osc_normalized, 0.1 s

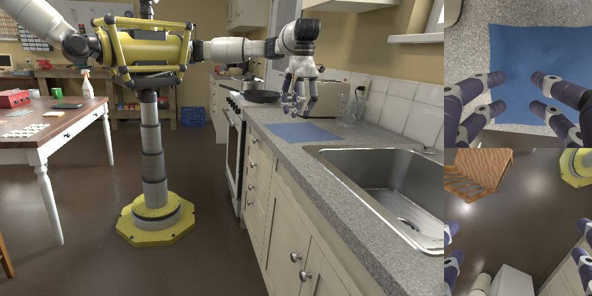R 385 -813 1338, 0 0 -100, 0 100 0, 202, tips 29 -117 235, 29 116 235, -29 116 235, -29 -116 235. L 842 368 990, 1 1 -100, 92 -39 0, 44, tips 30 35 234, 29 -35 235, -29 -35 235, -29 35 235. Camera 1513 -587 1246, -73 57 -38, 61 79 3

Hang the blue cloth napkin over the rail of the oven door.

[0.000, 0.000, 0.000, 0.000, 0.000, 0.000, -1.00, 0.000, 0.000, 0.000, 0.000, 0.000, 0.000, 0.000, 0.000, 0.000, 0.000, 0.000, 0.000, -0.022, 0.010, -0.084, -0.005, 0.004, 0.000, 0.57, 0.000, 0.000, 0.000, 0.000, 0.000, 0.000, 0.000, 0.000, 0.000, 0.000, 0.000, 0.000]
